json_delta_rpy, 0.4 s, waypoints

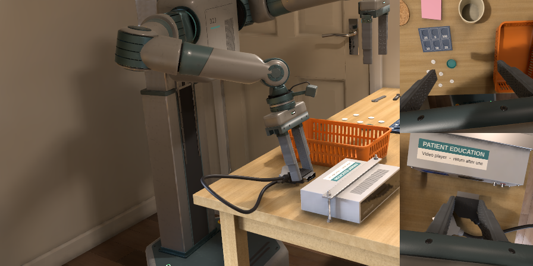R 626 -471 53, 25 -2 -97, -9 -100 0, 46. L 669 -22 259, 0 0 -100, 0 -100 0, 128. Camera 1199 -1677 594, -56 77 -30, 82 56 -10

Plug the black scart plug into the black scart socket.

{"right": {"position": {"x": 26.5, "y": -4.0, "z": -12.5}, "rotation": {"roll": -0.4, "pitch": -0.3, "yaw": 1.2}, "grip": 0.28}, "left": {"position": {"x": -0.2, "y": -0.2, "z": 0.0}}}
